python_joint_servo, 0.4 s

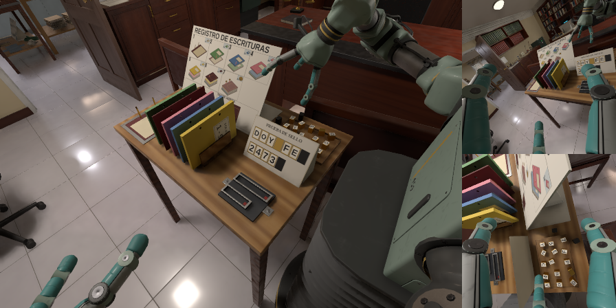R joints 85 51 -50 131 -152 139 -22, 463 -238 1058, 51 6 -86, -65 -63 -43, 142, tips 0 -82 147, 71 41 147, -71 41 147. L joints 28 57 30 101 -89 99 -151, 434 389 1175, 54 -84 -7, -84 -54 -3, 142, tips 0 82 147, 71 -41 147, -71 -41 147. Torso joints 292. Camera 211 345 1411, 46 -51 -73, -80 -60 -8
right.servo_j([1.489, 0.893, -0.868, 2.278, -2.655, 2.427, -0.385])
right.gripper.move(0.142)
right.move_thumb(0.000, -0.082, 0.147)
right.move_index(0.071, 0.041, 0.147)
right.move_middle(-0.071, 0.041, 0.147)
left.servo_j([0.483, 1.003, 0.522, 1.771, -1.547, 1.720, -2.640])
left.gripper.move(0.142)
left.move_thumb(0.000, 0.082, 0.147)
left.move_index(0.071, -0.041, 0.147)
left.move_middle(-0.071, -0.041, 0.147)
torso.move(0.292)

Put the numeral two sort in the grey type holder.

right.servo_j([1.600, 0.831, -1.055, 2.200, -2.597, 2.483, -0.257])
left.servo_j([0.492, 1.006, 0.519, 1.770, -1.547, 1.723, -2.635])
torso.move(0.289)
